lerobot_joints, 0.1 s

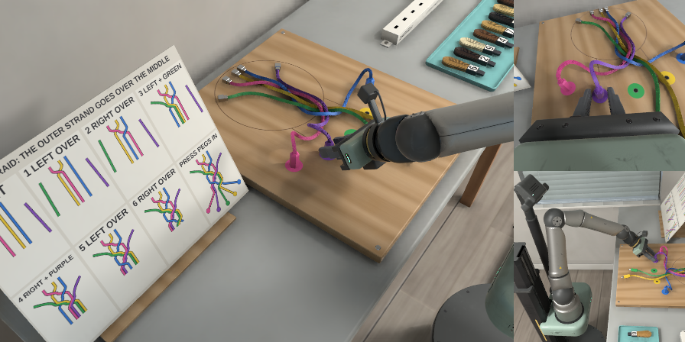R joints -102 19 -71 120 -40 25 82, 502 228 27, 73 -14 -67, -19 -98 0, 30. Torso joints 314. Camera 184 870 751, 41 -52 -75, -79 -61 0
{"j1.pos": -102.5, "j2.pos": 19.0, "j3.pos": -71.2, "j4.pos": 119.8, "j5.pos": -40.3, "j6.pos": 25.1, "j7.pos": 81.7, "grip.pos": 27, "t1.pos": 314.4}

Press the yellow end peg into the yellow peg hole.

{"j1.pos": -106.5, "j2.pos": 17.5, "j3.pos": -73.9, "j4.pos": 120.5, "j5.pos": -41.6, "j6.pos": 26.9, "j7.pos": 82.7, "grip.pos": 27, "t1.pos": 314.6}
